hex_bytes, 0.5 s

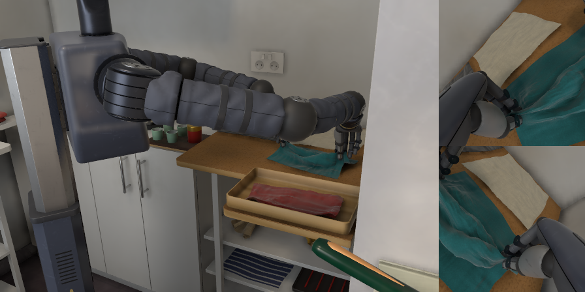R 354 512 1168, 0 100 2, 29 -2 96, 0, tips 15 42 126, 24 53 127, 4 53 127, -13 47 121, -28 49 109. L 201 510 1279, 2 100 2, -68 2 -73, 0, tips 15 -38 125, 22 -52 126, 4 -51 125, -12 -47 122, -28 -49 109. Base. Camera 1421, -1 37 93, 100 3 0

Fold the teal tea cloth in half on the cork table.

7FB80A7E2800800800FFF8008008008008008008008008008008008008008008007FA8007DC8167EC800FEE800800800800800800800800800800800800800800800800800800
